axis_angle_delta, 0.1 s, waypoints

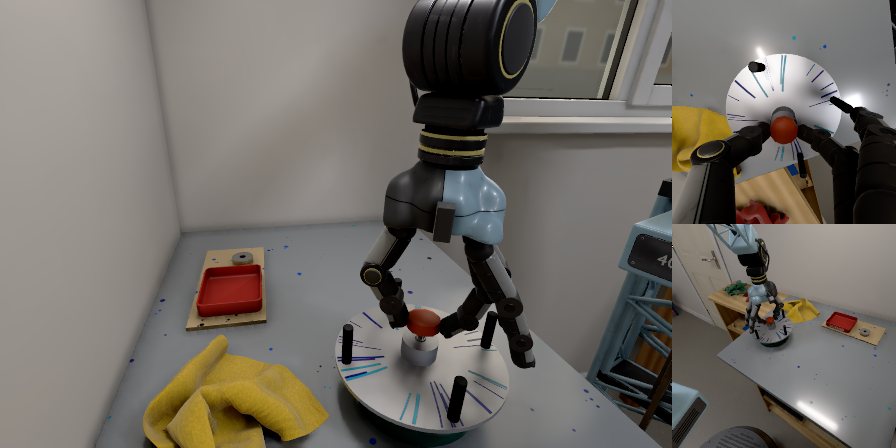R 576 -146 115, 0 0 -100, -71 70 0, 32, tips 0 -29 176, 30 95 176, 0 26 178, -30 98 175. Camera 836 87 361, -47 -79 -38, -87 50 3

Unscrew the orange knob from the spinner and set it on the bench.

position: -0.1 0.0 0.0; rotation: -0.12 0.02 -0.99 0.6; gripper: 1.7; thumb: 0.0 1.4 -0.5; index: 0.0 -0.1 0.0; middle: 0.0 -2.3 -0.9; ring: 0.0 0.0 0.0
